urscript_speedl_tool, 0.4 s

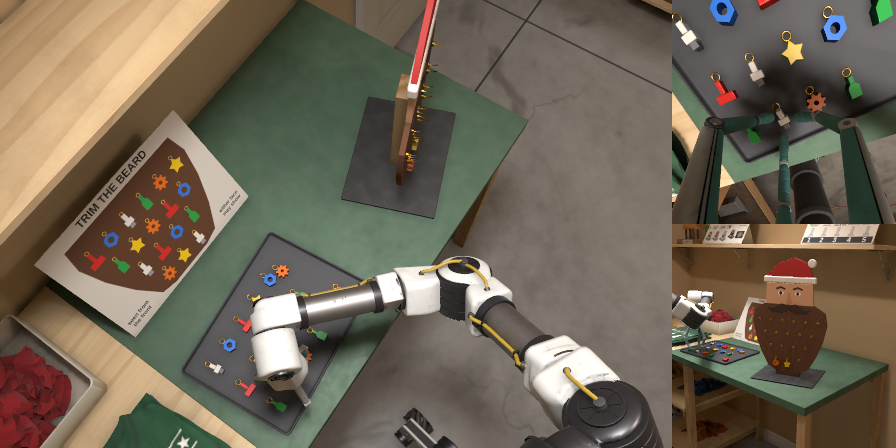R -139 1388 204, 0 100 0, 100 0 7, 34, tips 0 -24 199, 20 12 199, -20 11 199. Base. Camera 1415, -3 93 38, 100 3 0

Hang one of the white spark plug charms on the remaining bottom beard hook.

speedl(in_tool([0.000, 0.000, 0.021, 0.00, 0.00, 0.00]), a=5)
rq_move(223)
set_thumb([0.000, 0.015, 0.000])
set_index([-0.015, -0.008, 0.000])
set_middle([0.015, -0.008, 0.000])
set_base([0.000, 0.000, 0.000])
